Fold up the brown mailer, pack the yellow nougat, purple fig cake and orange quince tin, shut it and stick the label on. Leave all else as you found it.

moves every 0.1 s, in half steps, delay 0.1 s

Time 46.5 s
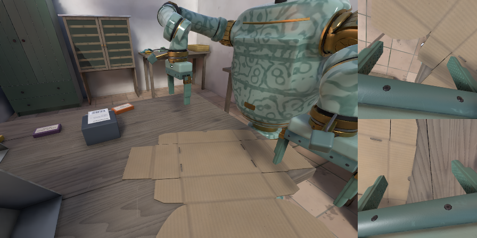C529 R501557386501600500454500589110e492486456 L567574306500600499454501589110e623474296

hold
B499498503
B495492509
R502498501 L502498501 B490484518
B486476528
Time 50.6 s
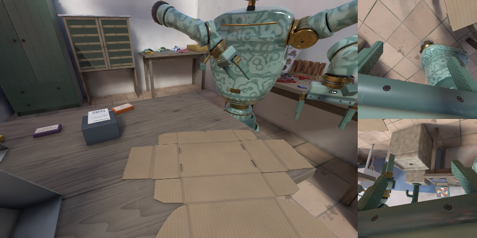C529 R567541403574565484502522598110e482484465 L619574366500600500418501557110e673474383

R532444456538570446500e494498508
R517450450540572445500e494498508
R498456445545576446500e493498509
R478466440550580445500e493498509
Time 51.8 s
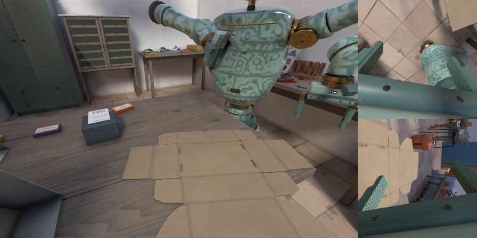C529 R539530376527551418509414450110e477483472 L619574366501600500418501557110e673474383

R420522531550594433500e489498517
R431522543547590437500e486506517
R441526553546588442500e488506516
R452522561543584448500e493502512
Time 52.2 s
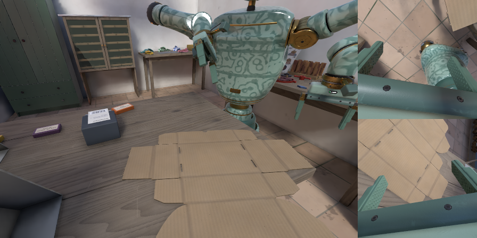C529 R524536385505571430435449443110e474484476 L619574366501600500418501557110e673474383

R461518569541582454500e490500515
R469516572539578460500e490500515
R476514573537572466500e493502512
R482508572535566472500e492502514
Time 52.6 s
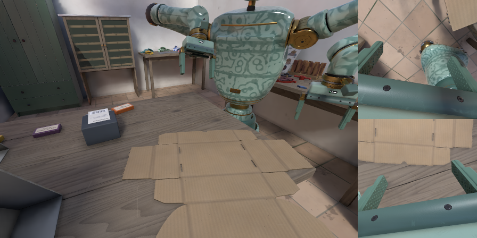C529 R517540400497589454403487482110e472485480 L619574366501600500418501557110e673474383

R486502573534560476500e493502512
R489500570532556479500e494504511
R492496562528550484500e493504512
R494492559527544488500e494502511
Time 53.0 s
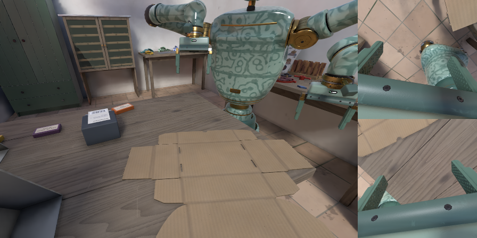C529 R515540414497597476402502521110e470486483 L619574365500600500418501557110e673474383

R497492553525538491500e498498506
R497492546521532493500e497500508
R496492540518528494500e497502508
R498490534515524497500e497498508
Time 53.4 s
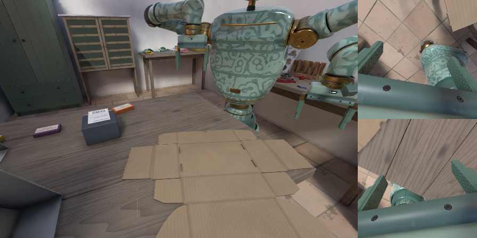C529 R514538424499600492411503545110e469486485 L619574365501600500418501557110e673474383

R498492529512520497500e499504502
R500494520510514497500e498504503
R499496514508508499500e499500502
R500496510504504501500e499500502
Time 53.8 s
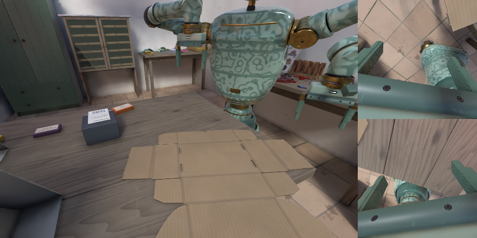C529 R514537429500600499416501555110e469486486 L619574366500600500418501557110e673474383

hold
hold
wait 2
L503498500500498500500
L507494495499494502500
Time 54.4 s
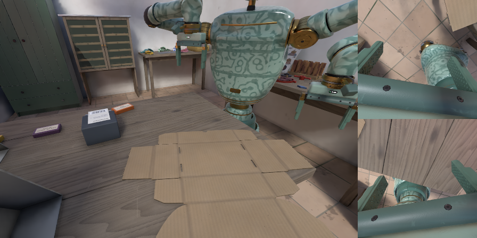C529 R514537429500600500417500555110e469486485 L619574366501600500417501556110e673474383

L513492490498490503500
L515490487499486504500
L520488485499482504500e533510516
L524486483501478506500e541516519
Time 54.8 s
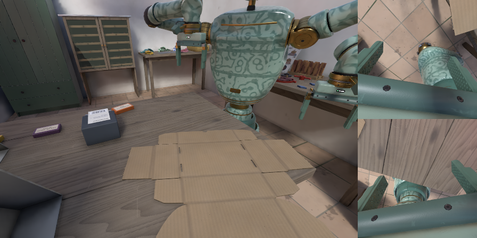C529 R514537429500600500417500555110e469486485 L622572363498600499412499548110e679475386

L526486483501474508500e546520523
L525488484501472511500e546524526
L521490489503472512500e546532526
L517494491506472515500e549546525
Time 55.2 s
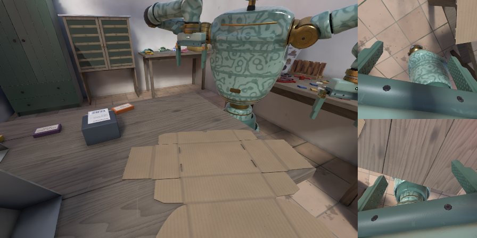C529 R514537429500600500417500555110e469486485 L628569359490599499405490529110e689481391

L509496495509470517500e547554524
L500502500511472519500e538560520
L488504503514474521500e532572515
L472506506517478524500e523582510
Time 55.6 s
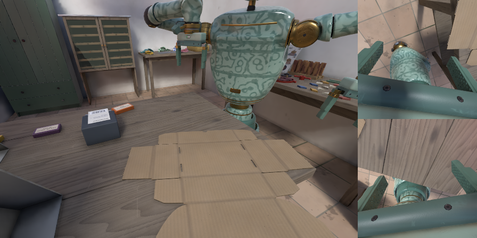C529 R514537429500600500417500555110e469486485 L628570359475597504403475507110e698494396

L459506511517482524500e510584500
L440506514520488523500e498588493
L427502519523490523500e482588484
L417502521525492520500e470580474
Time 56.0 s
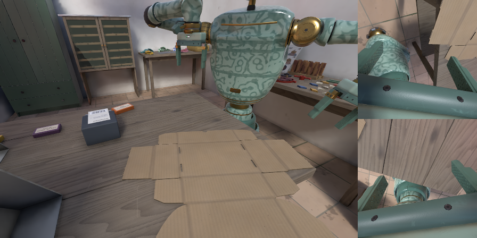C529 R514537429500600500417500555110e469486485 L616571362458590514409459492110e698512395

L407494521525494514500e454570464
L402490525524496511500e444558458
L397482528522500507500e430544453
L397476534520504500500e419530447
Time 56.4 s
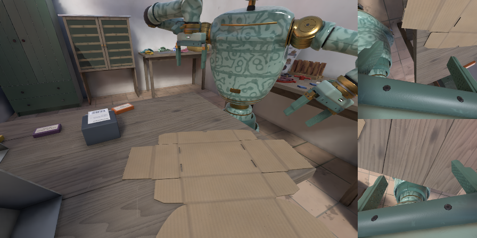C529 R514537429500600500417500555110e469486485 L595569367450582529413454481110e686525386

L398470537515508497500e411514445
L403464536511510493500e407498447
L410460537504512488500e406482452
L419458536500512484500e405466456
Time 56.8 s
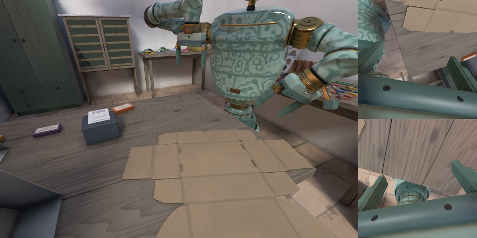C529 R514537429500600500417500555110e469486485 L574562375458582539409461484110e666526374

L430458534494512482500e407454463
L439460529488510480500e411444471
L450462525484506478500e418436479
L460462519482504478500e424428486
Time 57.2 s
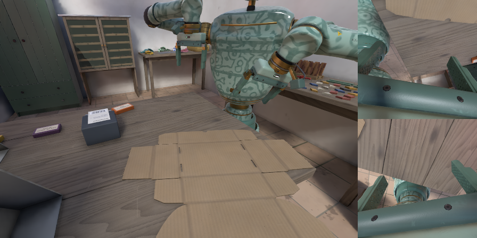C529 R514537429500600500417500555110e469486485 L560554381474590536404475493110e646514368

L467464513479502478500e431428494
L474464507478500480500e438428502
L480468502476498482500e447432507
L486468499477498484500e454436510
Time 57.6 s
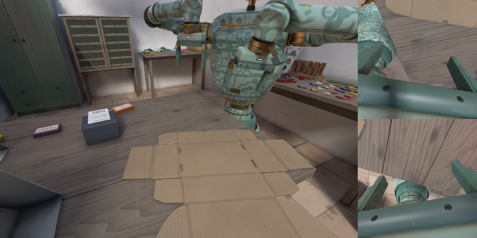C529 R514537429500600500417500555110e469486485 L554547382488597521401489496110e633499368

L488472496478498486500e460444512
L492474494479496488500e469450514
L494476495482496491500e473454515
L497480495486496492500
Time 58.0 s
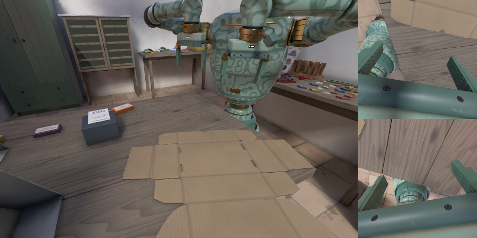C529 R514537429500600500417500555110e469486485 L552541381497600505400497494110e626487371

L498488496489496494500
L500492497
hold
hold
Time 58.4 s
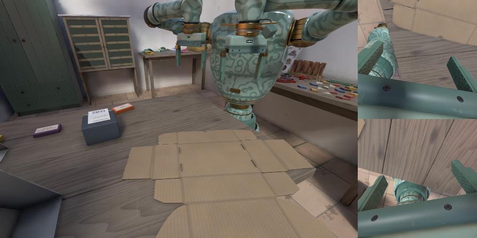C529 R514537429500600500417500555110e469486485 L552539380500600501400500493110e624484372

L500500503498500499500
hold
hold
R500506500e502492501 L500506500e502494501
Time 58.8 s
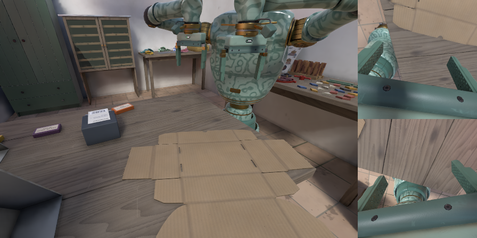C529 R514537429500600500417500555110e469486485 L552539381500600500400500493110e623484372

R500522500501502498500e502492501 L500522497e498500499
R500540500e498502499 L500540497e498512493
R498550499e498514496 L498552499503500500500e498520493
R500550500e498516496 L500552500e496520492
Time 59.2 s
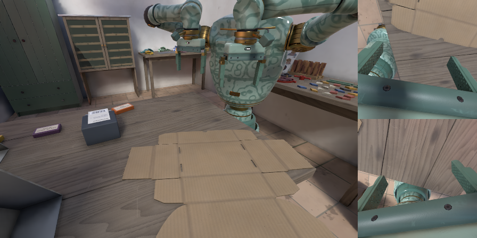C529 R514545429501600501417500556110e469487485 L551548380501600501400501493110e623486371

R502546501e497518495 L503546502500500500500e498522493
R500534503e498516496 L503534502e499518494
R502518504499500502500e500506500 L502516501499500502500e501508498
R502502504e503494502 L502500504e503498502
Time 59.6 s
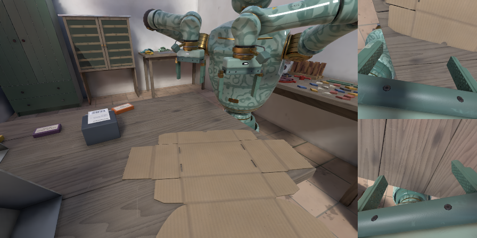C529 R514553429500600500417500556110e468490485 L551555380500600500400500493110e623490370

R503496502 Le503494502
hold
hold
hold
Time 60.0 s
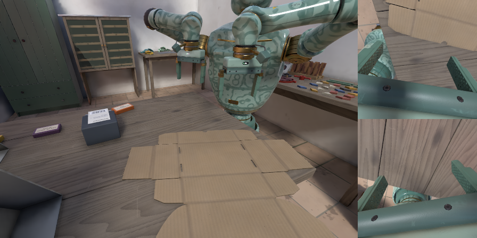C529 R514552429500600500417500556110e469489485 L552555381500600500400500493110e623489370

L491528460496500499500
L480558421493500499500
L475572402493500499500
L476572400493500499500
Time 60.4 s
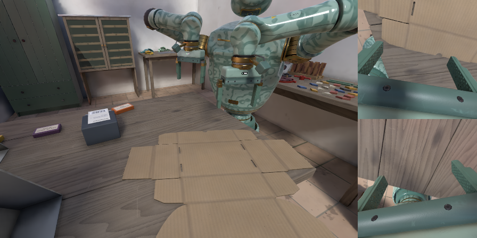C529 R514553429500600500417500556110e469489485 L548565367501600497400500493110e619497368

L478572404493502499500
L480578408492502501500
L487590419492500501500
L494594437490500500500
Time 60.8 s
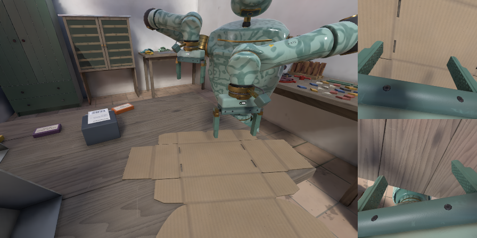C529 R514552429500600500417500556110e469489485 L544582348502600493400501494110e613511366

L500570464
L501542488
L501524498
L500520500
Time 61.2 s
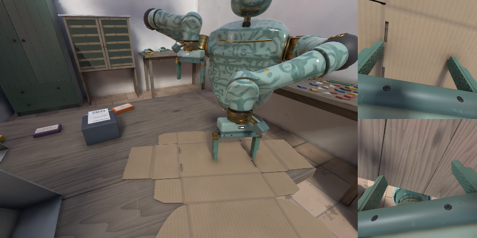C529 R514552429500600500417500556110e469489485 L544593343502599490400501494110e611518366

L499514502
L502518501
hold
hold
hold
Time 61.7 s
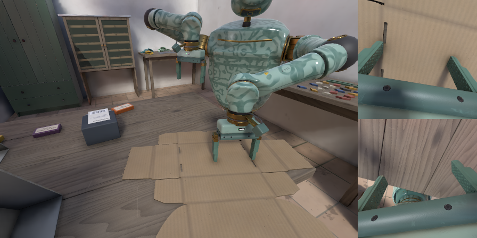C529 R514552429500600500417500556110e469489485 L544593343501599489400500494109e611518366

L505518514500506500500
L507518526500512500500
L511518541503520500500
L511518551503528500500
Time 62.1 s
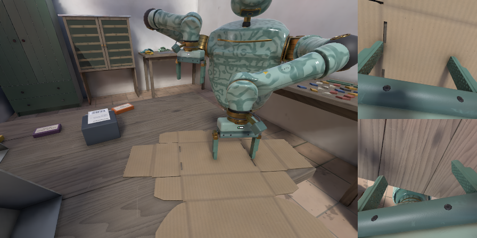C529 R514553429500600500417500556110e469489485 L545593346500599488400500499110e612518365

L505518555503530500500
L498518554503530500500
L500500497500500500500
hold
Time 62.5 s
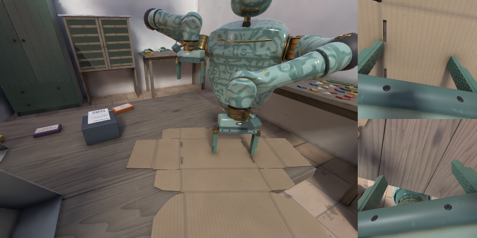C529 R514553429500600500417500556110e469489485 L545593350499599489400500508110e615517365

hold
hold
hold
R495516455499490502484
R487532409497480500469
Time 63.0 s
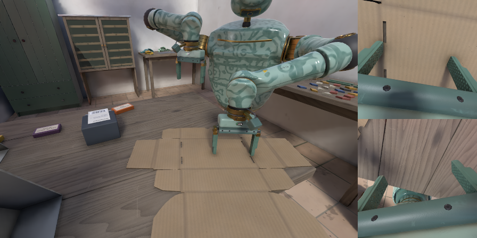C529 R514553428500600500417500555110e469490482 L545593350499599488400500508110e614517365

R485540389497478500500
R485538389494478501484
R485536389493476502500
R485536389493476502485
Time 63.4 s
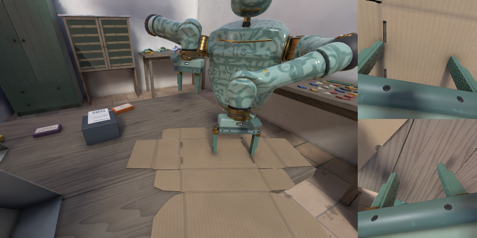C529 R510561405500600498409501541063e474500466 L545593350499599488400500508110e615517365

R486538388494476501500
R485538389494476501484
R487536391493478502500
R487536391493478502484
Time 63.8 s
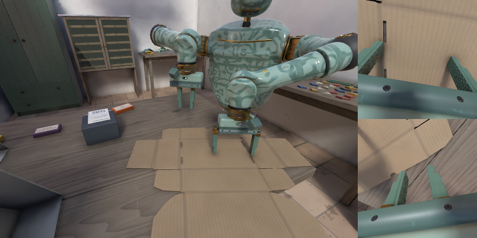C529 R507569381500600495403501525032e484511450 L545593350499599488400500508110e615517365

R490540403493478502500
R491544414495480503500
R493548428495482503484
R499552446493484502500
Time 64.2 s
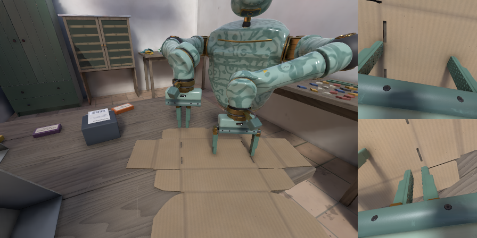C529 R504578361500600493400501510001e505522436 L545593350499599488400500508110e615517365

R500542467494490501500
R501522486e573516481
R501506496498498503500
hold
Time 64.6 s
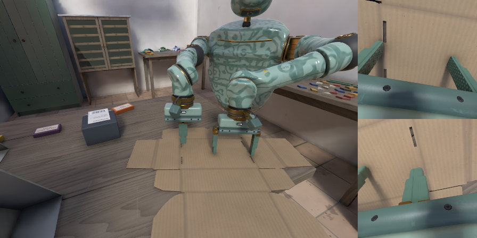C529 R504585356501600491400501504000e518527432 L545593350499599488400500508110e614517365

hold
R503498500
hold
hold
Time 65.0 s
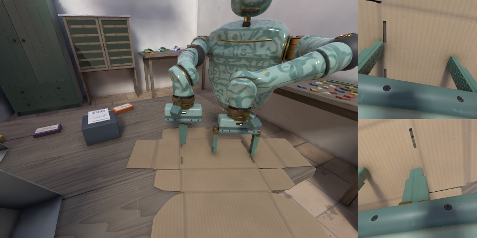C529 R504585356500600490400500503000e518526432 L545593350499599488400500508110e614517365

R499500507
R502500520
R502500530498500499500e406496536
R504498531497498500500
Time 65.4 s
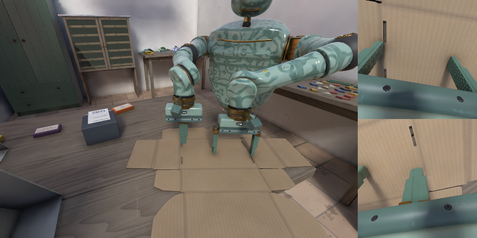C529 R505585358499599490400500503000e504525437 L545593350499599488400500508110e615517365

R503498528497498500500
R505498527
R504498531498500499500
R507500553496498499500
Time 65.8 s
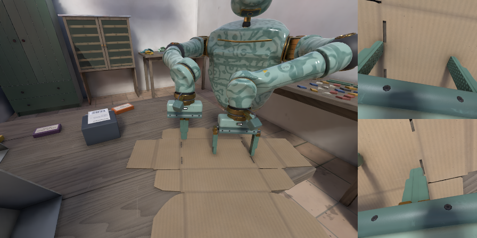C529 R506585364499599488400500502000e493524443 L545593350499599488400500508110e614517365

R509502576494498498500
R511516583494496498500
R510530571496496499500
R505534545
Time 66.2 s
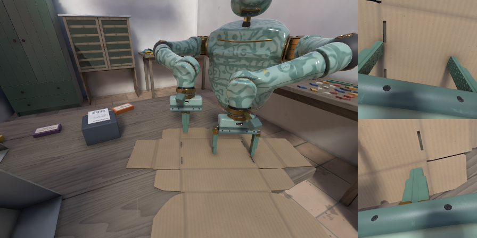C529 R507586377500599483400500501000e481523452 L545593350499599488400500508110e615517365

R502528517
R500522503
R500518500
hold
